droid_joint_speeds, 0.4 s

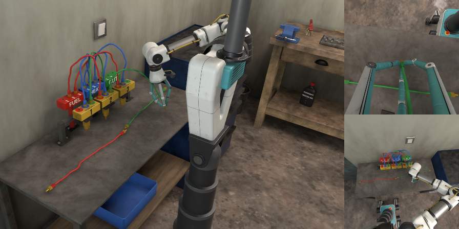R joints 78 71 -104 116 79 -84 -21, 401 -422 65, -22 -14 -97, 34 92 -21, 8, tips 0 -10 198, 9 6 199, -9 5 198. Torso joints 438. Base. Camera -290 876 929, 38 -76 -53, -87 -49 8

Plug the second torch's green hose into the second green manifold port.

[0.30, 0.07, 0.31, 0.22, 0.27, -0.33, -0.35, 0.91, 0.000, 0.000, 0.000, 0.000, 0.000, 0.000, 0.000, 0.000, 0.000, 0.004, 0.000, 0.000, 0.000]
